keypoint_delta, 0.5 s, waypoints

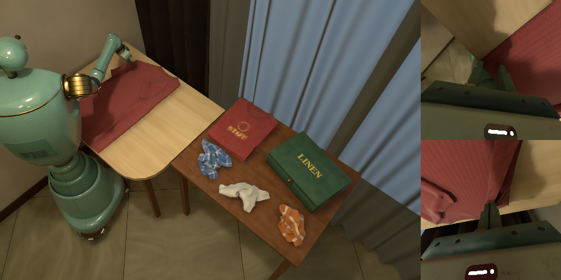R -480 1508 1531, 21 95 22, -75 1 67, 2. L -848 1583 1181, 1 100 0, 100 -1 -5, 34. Base. Camera 1615, 1 84 54, 100 -2 0

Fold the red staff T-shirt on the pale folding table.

R500500500497500503503500497 L501512499499500502499500499
